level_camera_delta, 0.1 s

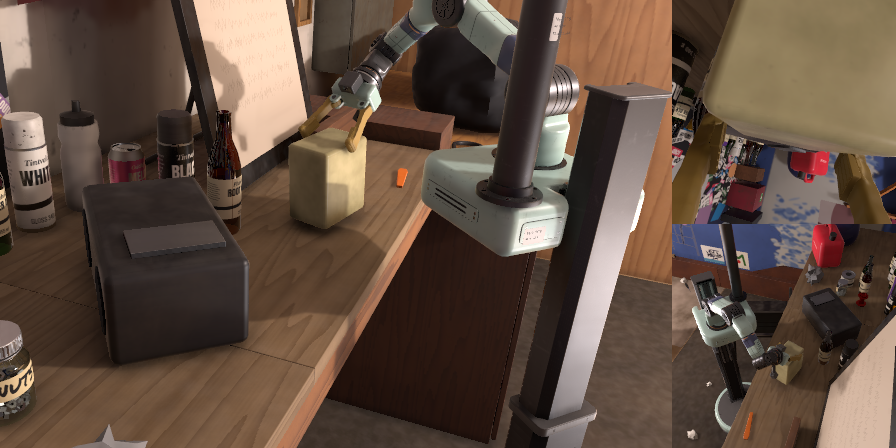R 8 346 1141, -47 62 -63, 80 0 -60, 91. Camera 517, 3 42 91, 100 -7 0

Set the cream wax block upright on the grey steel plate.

R503485500500500501486
